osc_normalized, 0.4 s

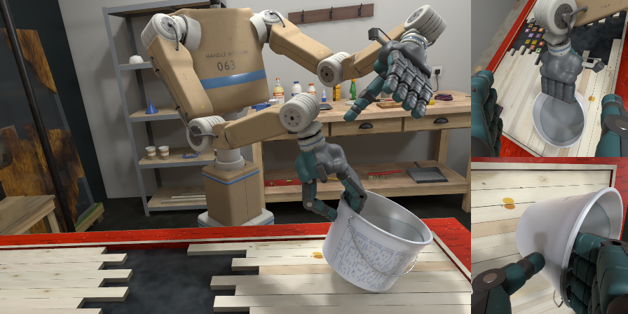R 629 -144 193, 25 22 -94, 72 61 33, 14, tips 0 -20 177, 43 20 183, 14 20 183, -14 20 183, -43 20 183. L 652 -30 430, -5 -76 -64, -87 35 -35, 156, tips 0 97 180, 43 -93 183, 14 -93 183, -14 -93 183, -43 -93 183. Camera 1029 -767 595, -74 58 -32, 64 76 -10

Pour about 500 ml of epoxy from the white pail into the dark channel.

[-0.006, -0.003, 0.039, 0.037, -0.040, 0.002, 1.00, 0.000, 0.000, 0.000, 0.000, 0.000, 0.000, 0.000, 0.000, 0.000, 0.000, 0.000, 0.000, 0.000, 0.000, 0.000, 0.000, 0.000, 0.000, 0.000, 0.000, 0.000, -1.00, 0.000, 0.000, 0.000, 0.000, 0.000, 0.000, 0.000, 0.000, 0.000, 0.000, 0.000, 0.000, 0.000, 0.000, 0.000]
